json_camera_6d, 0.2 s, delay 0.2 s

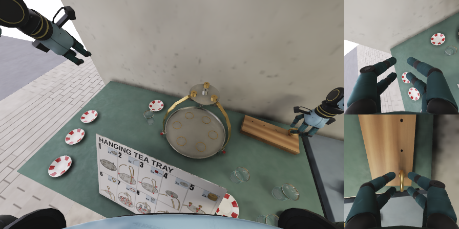R 625 77 637, 0 61 79, 47 -70 54, 23, tips 19 -20 131, 19 20 131, -19 20 131, -19 -20 131. L -327 -218 454, 0 -4 100, 71 71 3, 21, tips 19 18 131, 19 -18 131, -19 -18 131, -19 18 131. Base. Head 0 52. Camera 634, 0 -61 -79
{"right": {"position": [0.625, 0.077, 0.637], "rotation": [-0.882, -0.373, 0.288, 0.471, -0.696, 0.542], "gripper": 0.023, "thumb": [0.019, -0.020, 0.131], "index": [0.019, 0.020, 0.131], "middle": [-0.019, 0.020, 0.131], "ring": [-0.019, -0.020, 0.131]}, "left": {"position": [-0.327, -0.218, 0.454], "rotation": [0.708, -0.706, -0.024, 0.706, 0.707, 0.027], "gripper": 0.021, "thumb": [0.019, 0.018, 0.131], "index": [0.019, -0.018, 0.131], "middle": [-0.019, -0.018, 0.131], "ring": [-0.019, 0.018, 0.131]}, "base": [0.000, 0.000, 0.000], "head": [-0.001, 0.909]}

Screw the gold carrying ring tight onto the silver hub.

{"right": {"position": [0.625, 0.077, 0.637], "rotation": [-0.882, -0.373, 0.288, 0.471, -0.696, 0.542], "gripper": 0.009, "thumb": [0.019, -0.011, 0.131], "index": [0.019, 0.013, 0.131], "middle": [-0.019, 0.012, 0.131], "ring": [-0.019, -0.013, 0.131]}, "left": {"position": [-0.326, -0.218, 0.454], "rotation": [0.708, -0.706, -0.024, 0.706, 0.707, 0.027], "gripper": 0.021, "thumb": [0.019, 0.019, 0.131], "index": [0.019, -0.019, 0.131], "middle": [-0.019, -0.019, 0.131], "ring": [-0.019, 0.018, 0.131]}, "base": [0.000, 0.000, 0.000], "head": [-0.001, 0.909]}
